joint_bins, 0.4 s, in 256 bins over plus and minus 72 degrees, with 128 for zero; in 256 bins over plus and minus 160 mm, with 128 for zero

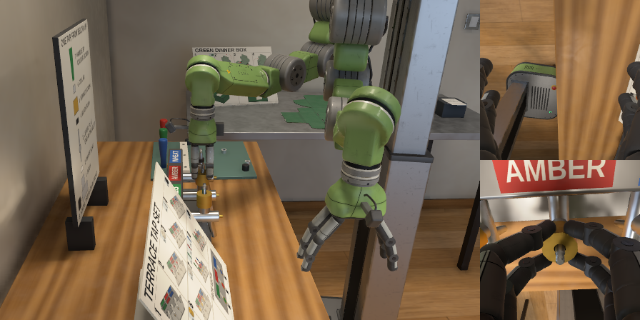R joints -49 14 58 31 133 129 -96, 418 196 146, 0 0 -100, 15 -99 0, 7, tips 19 -11 145, 18 12 145, -18 15 145, -18 -16 145. L joints 85 -21 83 52 115 154 -143, 115 596 188, 0 0 -100, 99 13 0, 126, tips 18 74 147, 18 -74 147, -18 -74 147, -18 74 147. Torso joints 760. Base. Camera 277 1280 648, 4 -92 -39, -100 -6 4

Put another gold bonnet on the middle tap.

128 131 116 141 123 136 202 0 128 128 128 128 128 128 129 128 129 128 128 128 128 128 128 128 128 128 128 255 128 128 128 128 128 128 128 128 128 128 128 128 128 128 128 128
